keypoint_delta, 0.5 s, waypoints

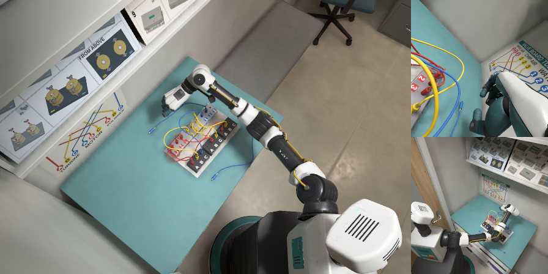R -95 1129 613, -35 93 -4, -66 -28 -70, 13, tips 17 27 106, 17 67 108, 6 43 74, -10 40 65, -21 39 59. Base. Camera 1272, 5 91 41, 100 -5 0

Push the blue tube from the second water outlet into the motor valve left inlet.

R454530524535504447523508484t500500500i500500500m500500500r500500500l500500500 B500500500
